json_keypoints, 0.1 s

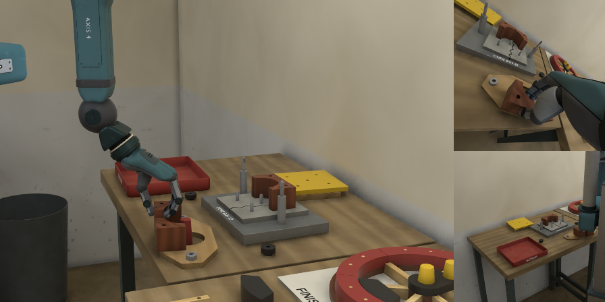R 426 299 918, -3 5 -100, 84 54 0, 18, tips 15 30 124, 24 64 126, 7 63 125. Base. Camera 1360 -546 1361, -64 73 -24, 75 66 0
{"arm": {"points": [430.5, 293.0, 1038.3, 410.3, 288.5, 918.5, 442.5, 309.0, 918.4], "thumb": [15.0, 30.4, 123.6], "index": [23.8, 63.9, 125.5], "middle": [6.9, 63.2, 124.7]}, "base": [0.0, 0.0, 0.000]}

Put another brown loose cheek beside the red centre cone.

{"arm": {"points": [430.3, 293.1, 1027.1, 416.8, 292.8, 907.4, 436.1, 305.1, 907.3], "thumb": [20.0, 64.4, 107.6], "index": [20.8, 43.9, 117.5], "middle": [4.9, 47.2, 117.7]}}
